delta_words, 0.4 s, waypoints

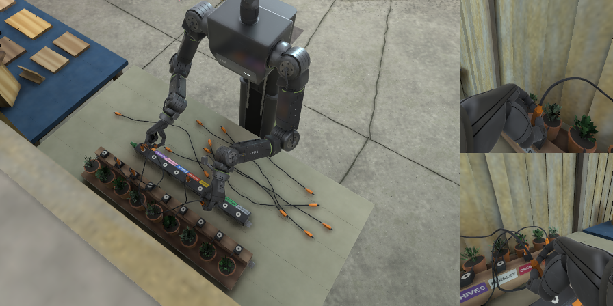R -301 1156 690, 5 66 -75, -98 -12 -16, 2, tips 15 29 90, 16 50 91, 6 38 53, -8 36 47, -18 35 43. L -99 1121 427, -65 67 -36, -33 17 93, 2, tips 15 -28 91, 16 -49 90, 5 -38 53, -9 -36 47, -18 -35 43. Base. Camera 1314, 0 87 50, 100 0 0

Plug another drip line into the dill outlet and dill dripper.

R right 60 down 54 near 44 tipnear 10 cw 1 tipright 4 close 2t503522485i504479485m500500500r500500500l500500500 L left 72 down 28 away 12 tipaway 1 ccw 4 tipleft 10 close 2t503477484i504520486m500501501r500500500l501501500
